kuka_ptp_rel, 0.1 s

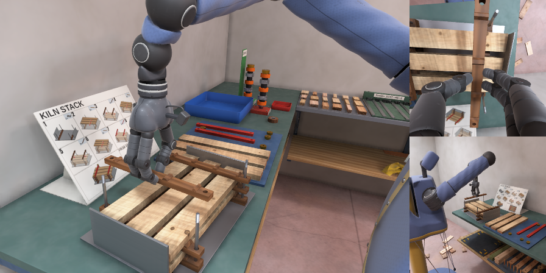R joints 119 -1 -102 100 -71 27 94, 614 243 1047, -1 3 -100, -15 99 3, 18, tips 0 -22 175, 15 19 177, -15 19 177. Torso joints 623. Base. Camera 193 617 1372, 55 -74 -39, -79 -61 5

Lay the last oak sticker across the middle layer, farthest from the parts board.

PTP_REL {A1 -0.08, A2 -0.03, A3 0.09, A4 0.01, A5 0.10, A6 -0.10, A7 0.04}
GRIP(3.3)
